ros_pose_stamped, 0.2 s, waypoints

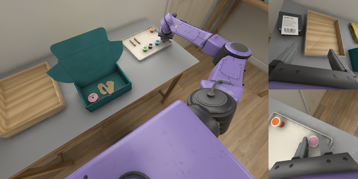R 565 -604 34, 34 -44 -83, -80 -61 0, 33. L 443 418 177, 71 -20 -68, -12 -98 16, 94. Base. Camera 104 -36 554, 40 -26 -88, -55 -84 0
right_pose: {position: {x: 0.5648, y: -0.6037, z: 0.0335}, orientation: {x: 0.857, y: -0.425, z: 0.261, w: 0.128}}
right_gripper: {position: 0.0328}
left_pose: {position: {x: 0.4426, y: 0.4185, z: 0.1768}, orientation: {x: 0.916, y: -0.023, z: 0.388, w: 0.098}}
left_gripper: {position: 0.0940}
base: {forward: 0.0000, left: 0.0000, turn_left: 0.000}

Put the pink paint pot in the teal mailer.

right_pose: {position: {x: 0.5642, y: -0.6020, z: 0.0499}, orientation: {x: 0.857, y: -0.425, z: 0.262, w: 0.128}}
right_gripper: {position: 0.0309}
left_pose: {position: {x: 0.4425, y: 0.4184, z: 0.1769}, orientation: {x: 0.916, y: -0.023, z: 0.388, w: 0.098}}
